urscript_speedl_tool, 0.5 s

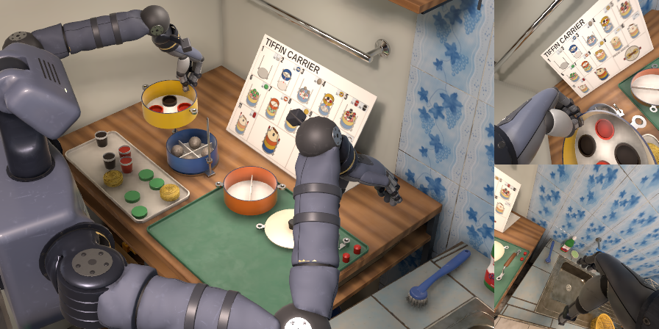R 192 939 1049, 0 100 0, 88 0 47, 96, tips 15 -12 123, 21 106 124, 4 106 125, -13 107 122, -28 104 102. L -166 1084 1667, -12 99 -11, -74 -16 -66, 0, tips 16 -42 124, 20 -54 125, 3 -51 125, -11 -45 120, -28 -50 109. Base. Camera 1332, -1 63 78, 100 1 0

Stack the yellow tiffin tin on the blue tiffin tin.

speedl(in_tool([0.000, 0.000, 0.000, 0.00, 0.00, 0.00]), a=5) # right
rq_move(0) # right
set_thumb([0.000, 0.000, 0.000]) # right
set_index([0.000, 0.000, 0.000]) # right
set_middle([0.000, 0.000, 0.000]) # right
set_ring([0.000, 0.000, 0.000]) # right
set_little([0.000, 0.000, 0.000]) # right
speedl(in_tool([0.001, -0.128, -0.007, -0.04, -0.02, 0.24]), a=5) # left
rq_move(255) # left
set_thumb([-0.001, 0.002, 0.000]) # left
set_index([0.000, 0.000, 0.000]) # left
set_middle([0.000, 0.000, 0.000]) # left
set_ring([0.000, 0.000, 0.000]) # left
set_little([0.000, 0.000, 0.000]) # left
set_base([0.000, 0.000, 0.000])
